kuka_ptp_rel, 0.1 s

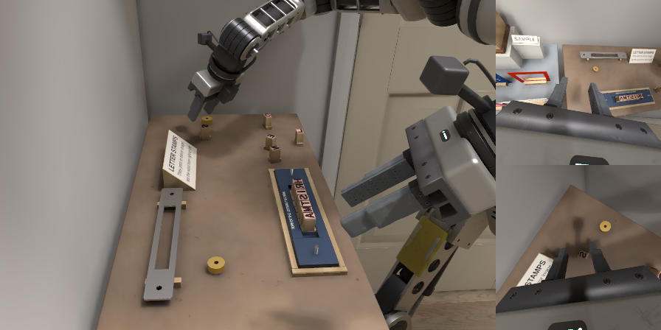R joints 42 80 -54 109 -133 86 99, 406 -498 70, 19 -48 -85, -92 -38 1, 40. L joints 88 50 -87 123 -119 53 42, 481 72 208, 57 -48 -67, -64 -77 0, 40. Torso joints 386. Base. Camera 751 329 468, -42 -75 -51, -88 48 2

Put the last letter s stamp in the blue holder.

R: PTP_REL {A1 -0.86, A2 2.84, A3 -0.07, A4 0.04, A5 3.75, A6 -6.38, A7 -9.03}
